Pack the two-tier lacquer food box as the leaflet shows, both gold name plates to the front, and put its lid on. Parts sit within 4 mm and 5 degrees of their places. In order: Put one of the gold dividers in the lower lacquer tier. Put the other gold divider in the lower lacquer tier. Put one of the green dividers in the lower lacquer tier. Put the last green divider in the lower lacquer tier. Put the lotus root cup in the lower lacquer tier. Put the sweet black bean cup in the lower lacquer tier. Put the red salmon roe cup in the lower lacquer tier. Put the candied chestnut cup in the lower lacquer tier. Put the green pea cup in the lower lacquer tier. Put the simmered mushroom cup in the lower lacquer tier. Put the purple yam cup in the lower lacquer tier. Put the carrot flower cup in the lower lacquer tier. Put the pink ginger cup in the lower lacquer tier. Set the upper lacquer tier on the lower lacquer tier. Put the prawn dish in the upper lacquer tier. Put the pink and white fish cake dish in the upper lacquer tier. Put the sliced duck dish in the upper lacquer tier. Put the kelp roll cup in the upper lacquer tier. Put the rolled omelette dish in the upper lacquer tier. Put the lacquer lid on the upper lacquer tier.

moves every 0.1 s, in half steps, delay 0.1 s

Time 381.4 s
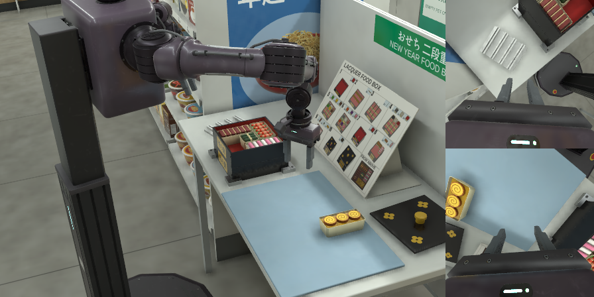C530 R548718589500600500425500566061e528615525 L464706704529595485456500410031e373618722

R545516421500536500500e484508463
R543518422500536500500e486506469
R543516424500538500500
R544514426499538498503
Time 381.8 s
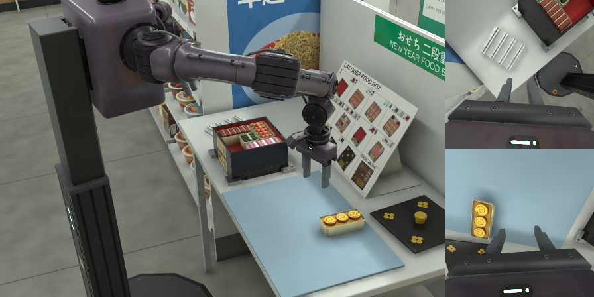C530 R559722572500600500446500584061e523617516 L464705704529595485456500410031e373617722

R542516426499536498500
R539516429500532500500
R532512442500522500500
R522508457500514500500
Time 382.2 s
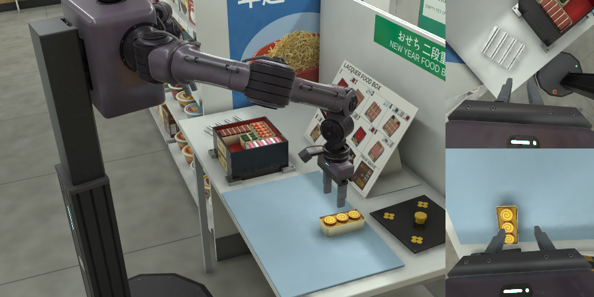C530 R568726556500600500470500595064e521619513 L464705704529595485456500410031e373617722

R512502479
hold
hold
hold
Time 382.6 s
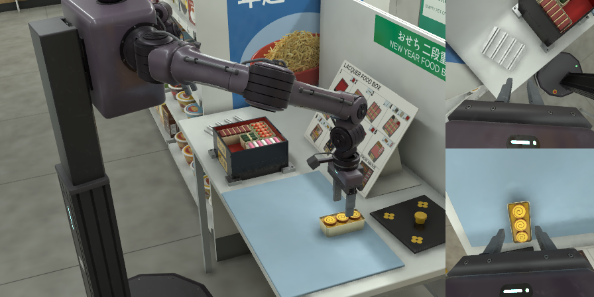C530 R571727552500600500474500596064e521619512 L464705704529595485456500410031e373617722

hold
R497500499
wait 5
R496498501
hold
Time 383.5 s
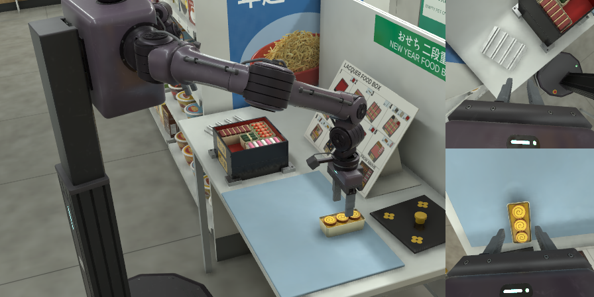C530 R571727552500600500474500596064e521619512 L464705704529595485456500410031e373617722

hold
hold
R498504501
R498510501
R500514500
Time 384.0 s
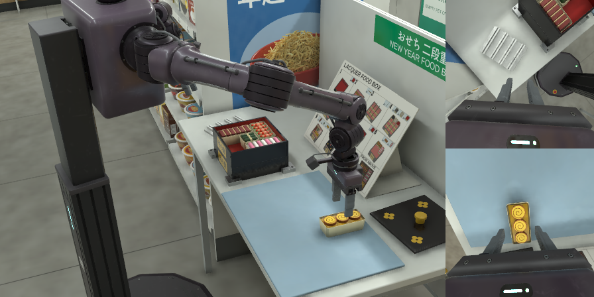C530 R570728552500600500474500596064e521620513 L464705704529595485456500410031e373617722

R500514500500498500500
R498512501
R497512499
R497514499499498498500
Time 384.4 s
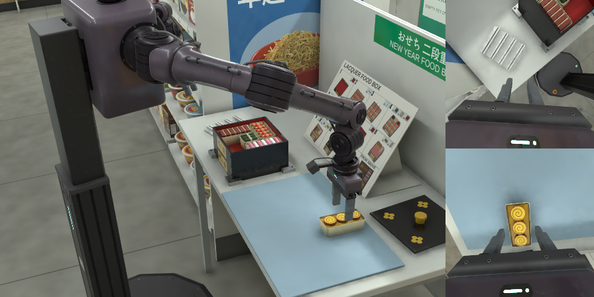C530 R571731553500600500473500596064e522621514 L464705704529595485456500410031e373617722

R498514501
R498512501
R500512500e511500515
R499514498
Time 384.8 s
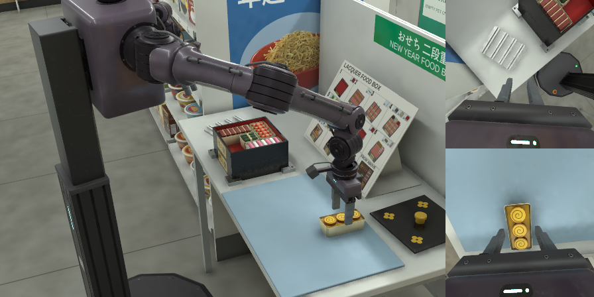C530 R571735553500600500472500596064e523621516 L464705704529595486456500410031e373617722

R498512501
R497508499
hold
hold
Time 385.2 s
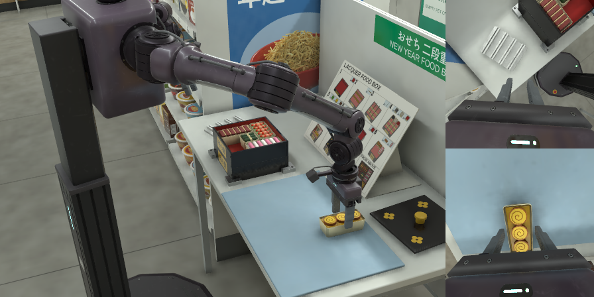C530 R571737553500600500472500596064e523622517 L464705704529595485456500410031e373617722

R498498501500500500497
R498498501500500500496
hold
R497498499
R497498499500500500497
hold
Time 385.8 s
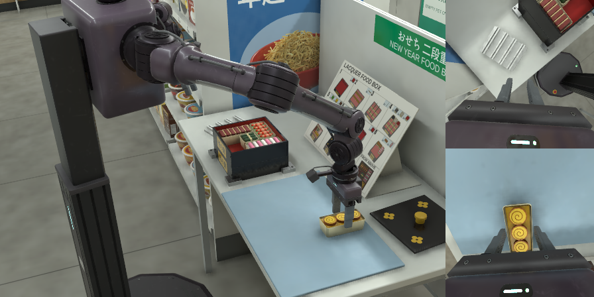C530 R571737553500600500472500596057e523622517 L464705704529595485456500410031e373617722

R498498501500500500497
hold
R497498499500500500497
hold
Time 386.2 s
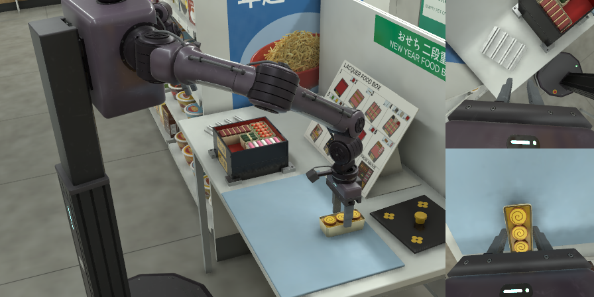C530 R571737553500600500472500596053e523622517 L464705704529595485456500410031e373617722

hold
hold
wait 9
R500484500
R500472500
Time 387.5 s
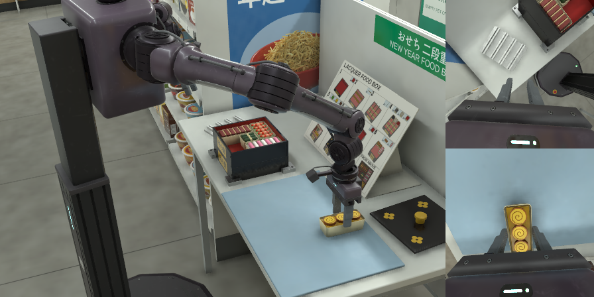C530 R571737552500600500472500596052e523622516 L464705704529595485456500410031e373617722

R498478501
hold
hold
hold
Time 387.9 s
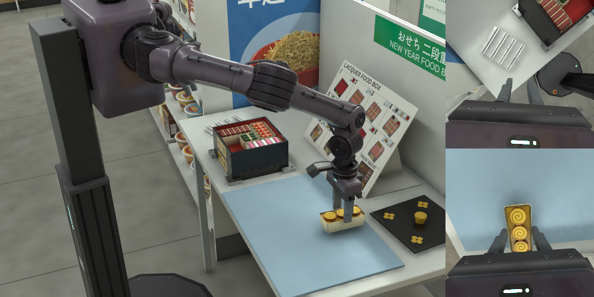C530 R571733553500600500472500596052e522621515 L464705704529595485456500410031e373617722

R498476501
R496454501
R490438509500492500500
R481434519500484500500
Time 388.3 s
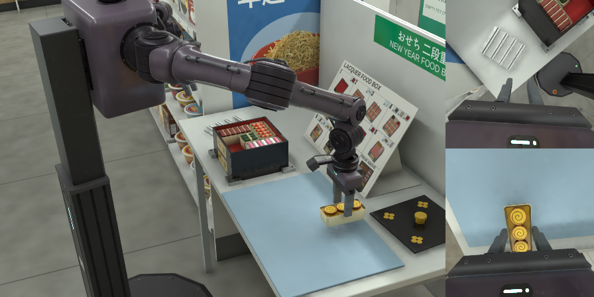C530 R570725553500600500470500595052e521618512 L464705704529595486456500410031e373617722

R469448537500476500500
R457468551500472500500 L498500501
R451480559500468500500
R449484560500468500500e511488515
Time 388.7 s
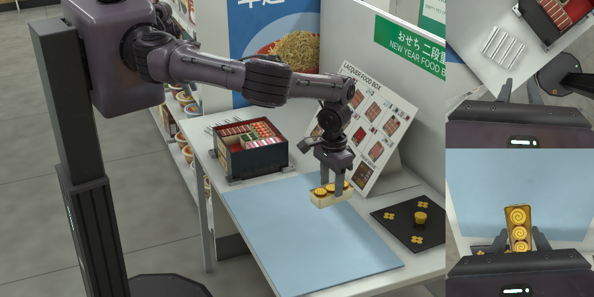C530 R562717564500600500450500587052e520616511 L464705704529595485456500410031e373617722

R447486558500468500500
R449484560500468500500
R449484560501468502500
R449484560500468500500
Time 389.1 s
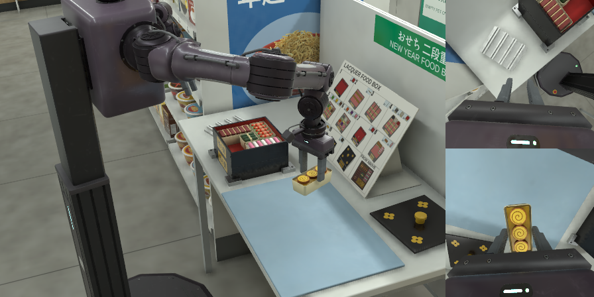C530 R551714577500600500430500572052e523614516 L464706704529595485456500410031e373617722

R449486558500468500500e519492536
R449486558500468500500e521488542
R449484558500468500500
R449484560503468501500
